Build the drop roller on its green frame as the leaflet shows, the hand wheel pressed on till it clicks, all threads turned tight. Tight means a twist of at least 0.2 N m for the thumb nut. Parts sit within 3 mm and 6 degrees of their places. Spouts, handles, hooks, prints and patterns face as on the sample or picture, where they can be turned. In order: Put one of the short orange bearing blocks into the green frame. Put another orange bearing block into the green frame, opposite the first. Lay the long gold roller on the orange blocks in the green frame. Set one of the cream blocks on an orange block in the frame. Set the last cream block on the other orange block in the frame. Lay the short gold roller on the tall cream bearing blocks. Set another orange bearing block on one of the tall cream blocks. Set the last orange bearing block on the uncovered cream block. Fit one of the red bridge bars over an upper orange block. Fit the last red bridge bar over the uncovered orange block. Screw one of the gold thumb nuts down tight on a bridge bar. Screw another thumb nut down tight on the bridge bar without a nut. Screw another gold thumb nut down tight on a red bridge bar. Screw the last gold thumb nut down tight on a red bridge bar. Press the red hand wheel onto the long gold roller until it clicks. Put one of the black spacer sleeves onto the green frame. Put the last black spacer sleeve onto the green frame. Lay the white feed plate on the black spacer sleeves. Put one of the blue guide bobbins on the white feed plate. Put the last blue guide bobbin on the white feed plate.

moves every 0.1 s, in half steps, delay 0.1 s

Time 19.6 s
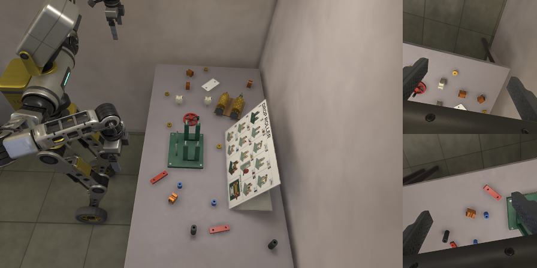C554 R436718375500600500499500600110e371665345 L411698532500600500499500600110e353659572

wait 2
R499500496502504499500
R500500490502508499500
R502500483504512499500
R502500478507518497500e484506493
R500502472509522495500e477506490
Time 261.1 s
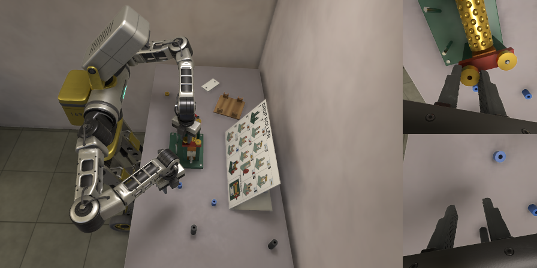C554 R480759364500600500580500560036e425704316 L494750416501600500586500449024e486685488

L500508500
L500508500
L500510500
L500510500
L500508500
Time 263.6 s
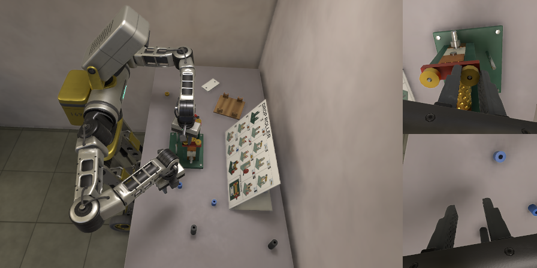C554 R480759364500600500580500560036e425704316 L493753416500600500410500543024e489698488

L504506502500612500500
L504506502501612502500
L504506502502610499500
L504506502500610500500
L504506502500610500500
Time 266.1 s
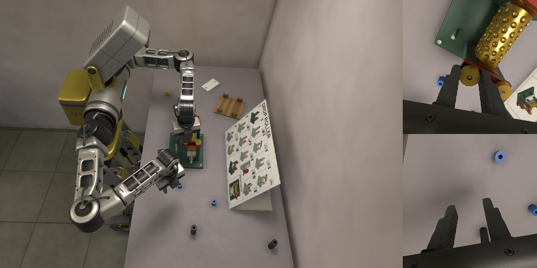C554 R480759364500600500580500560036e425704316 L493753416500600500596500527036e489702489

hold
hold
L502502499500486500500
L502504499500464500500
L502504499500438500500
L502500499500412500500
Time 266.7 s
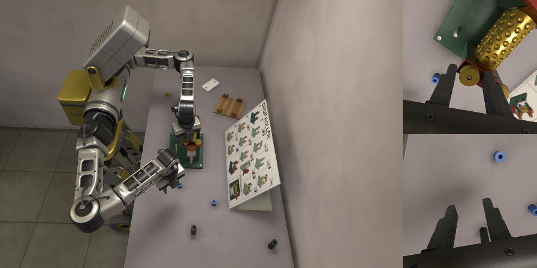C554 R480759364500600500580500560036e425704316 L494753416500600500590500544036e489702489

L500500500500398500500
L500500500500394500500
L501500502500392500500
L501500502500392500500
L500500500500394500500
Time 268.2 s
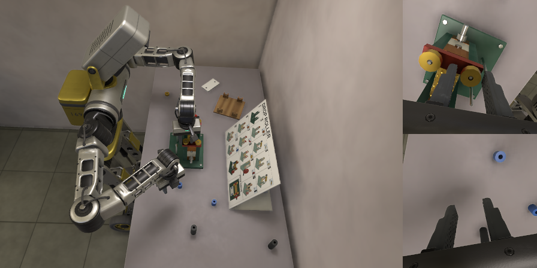C554 R480759364500600500580500560036e425704316 L494753416500600500403500476036e489697488

L500500500500392500500
L500500500500392500500
L500500500500394500500
L500500500500394500500
L500500500500392500500
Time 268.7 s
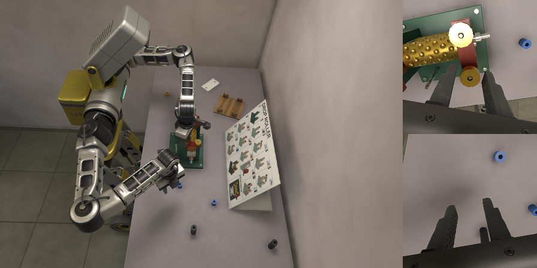C554 R480759364500600500580500560036e425704316 L494753416500600500467500406036e489695488

L500500500500392500500
L500500500500394500500
L500500500500394500500
L500498500502392499500
L500498500502392499500
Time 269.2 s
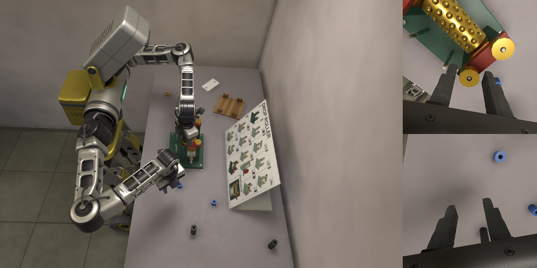C554 R480759364500600500580500560036e425704316 L494753416500600500561500421036e488692488

L500500500499394498464
L500500500499422498500
L503500500500464500500
L503500500500490500500
hold
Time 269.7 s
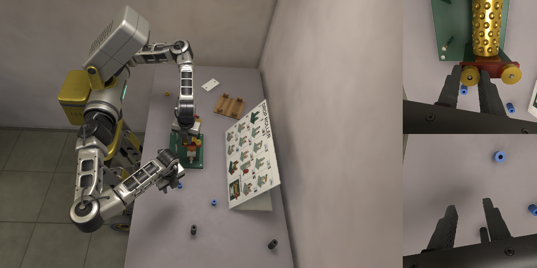C554 R480759364500600500580500560036e425704316 L493753416500600501597500475024e487689488

hold
L503500500500524500500
L503500500500548500500
L503500500500576500500
L503500500500598500500
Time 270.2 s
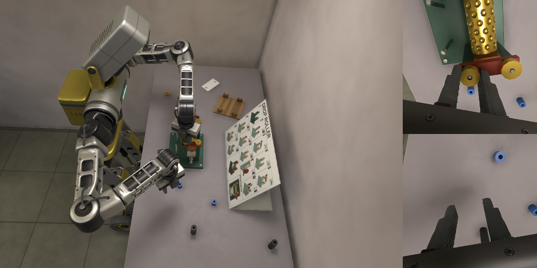C554 R480759364500600500580500560036e425704316 L493753416500600500589500454024e487689488

L503500500500608500500
L503500500500608500500
L503502500501608502500
L503502500501610502500
L503502500500610500500
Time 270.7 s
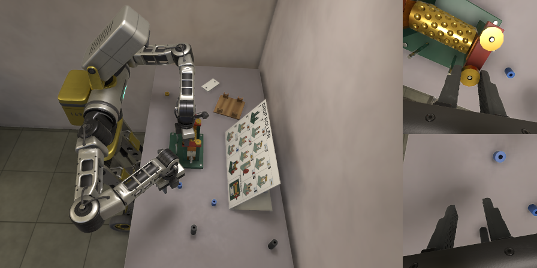C554 R480759364500600500580500560036e425704316 L494753416500600500512500401024e488693488

L503502500500610500500
L501502502500610500500
L501502502500608500500
L501502502500608500500
L503502500500608500500
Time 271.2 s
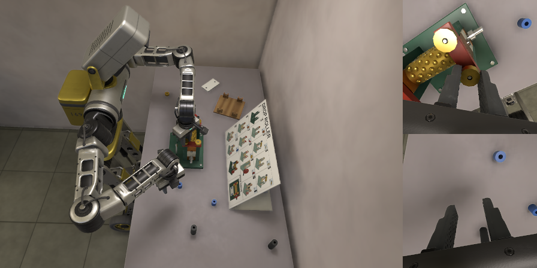C554 R480759364500600500580500560036e425704316 L494753416500600500423500437024e489696488

L503502500502608499500
L501502502500608500500
L501502502501606502500
L501502502502606499500
L503502500500608500500
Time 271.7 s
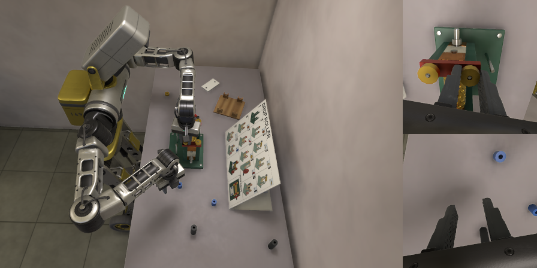C554 R480759364500600500580500560036e425704316 L493753416500600500405500530024e489699488

L503502500501608502500
L503502500500608500500
L503502500500608500500
L503502500500606500500
L503502500500606500500
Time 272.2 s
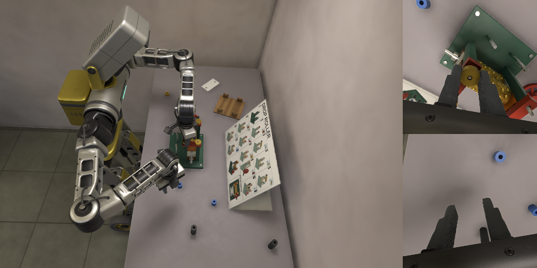C554 R480759364500600500580500560036e425704316 L493753416500600500474500597024e489701488

L503502500502608499500
L503502500502608499500
L503502500501608502500
L503502500501608502500
L503502500502606499500
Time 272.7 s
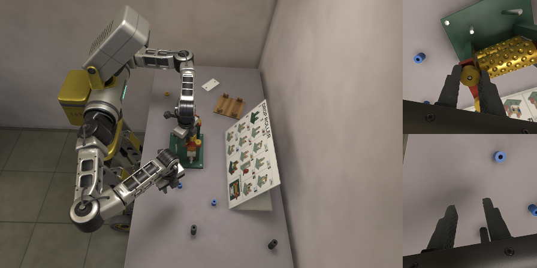C554 R480759364500600500580500560036e425704316 L493753416500600500567500574024e489702488

L503502500500600500500
L503502500500564500500
hold
hold
hold
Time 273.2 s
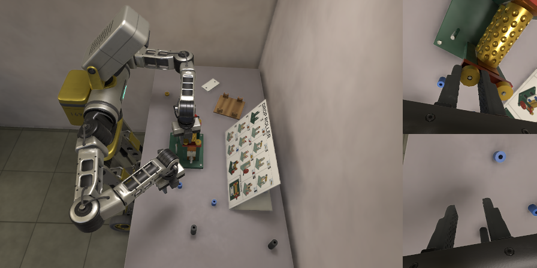C554 R480759364500600500580500560036e425704316 L493753416500600500597500525024e489703488

L500500500500500500500
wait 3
L500500500500500500512
hold
hold
L500500500
L500500500500490500500
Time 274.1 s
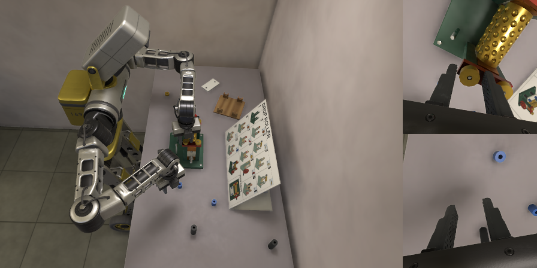C554 R480759364500600500580500560036e425704316 L494753416500600500597500525036e490703488

L502502499500470500500
L502502499502446499500
L500502500502420499500
L500500500499402498500
L500500500499394498500
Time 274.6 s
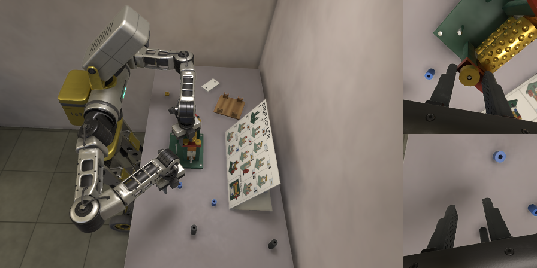C554 R480759364500600500580500560036e425704316 L494754416500600501580499560036e489702488

L500500500500392500500
L500500500500392500500
L500500500499392498500
L500500500499392498500
L501500502500394500500
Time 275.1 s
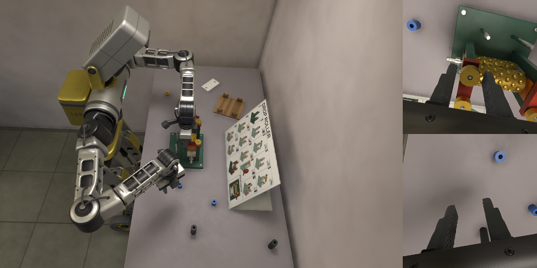C554 R480759364500600500580500560036e425704316 L494754416500600500494500600036e489701488

L501500502500394500500
L500500500500392500500
L499500498499392498500
L499500498499392498500
L500500500500394500500
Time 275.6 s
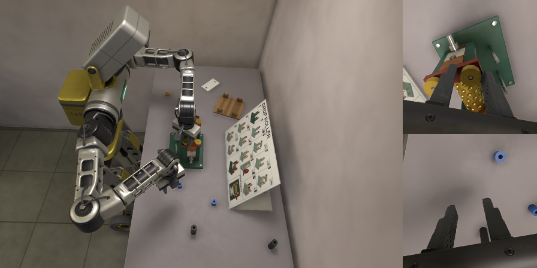C554 R480759364500600500580500560036e425704316 L494754416500600500413500549036e489700488

L501500502500394500500
L500500500500392500500
L500498500500392500500
L500498500499392498500
L500500500499394498500
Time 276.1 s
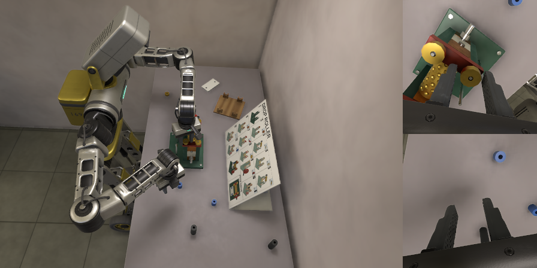C554 R480759364500600500580500560036e425704316 L494754416500600500411500454036e489698488

L500500500500394500500
L500500500500392500500
L500500500500392500500
L500500500500392500500
L500500500500392500500
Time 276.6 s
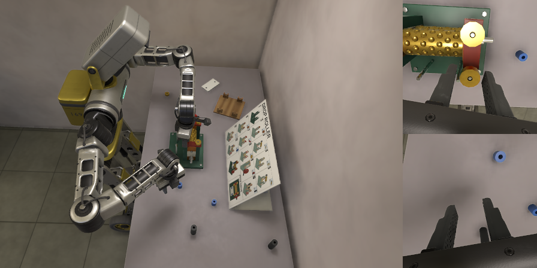C554 R480759364500600500580500560036e425704316 L494754416500600500490500400036e489696488

L500500500500394500500
L500500500500394500500
L500500500500392500500
L500500500500392500500
L500500500500410500464
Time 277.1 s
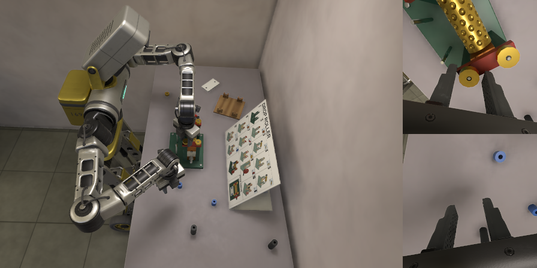C554 R480759364500600500580500560036e425704316 L494754416500600500578500438036e488693488

L500500500500450500500
hold
hold
hold
hold
L503500500500522500500
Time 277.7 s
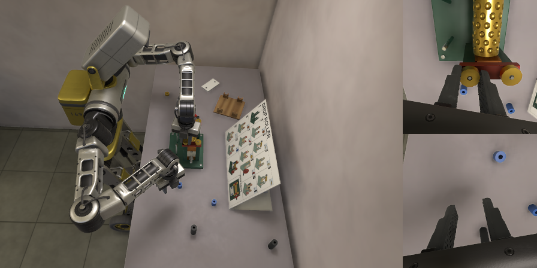C554 R480759364500600500580500560036e425704316 L493754416500600500597500475024e488691488

L503500500500548500500
L503500500500576500500
L503500500500596500500
L502500499500606500500
L502500499500608500500
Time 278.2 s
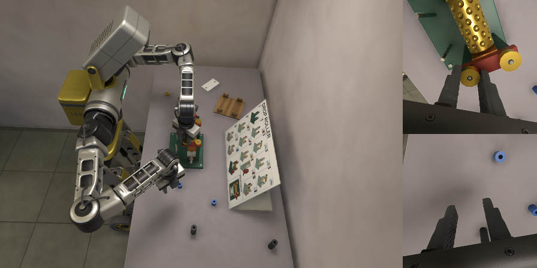C554 R480759364500600500580500560036e425704316 L494754416500600500572500431024e488693488

L503500500500608500500
L503500500500608500500
L503500500500608500500
L501500502500608500500
L501500502500608500500
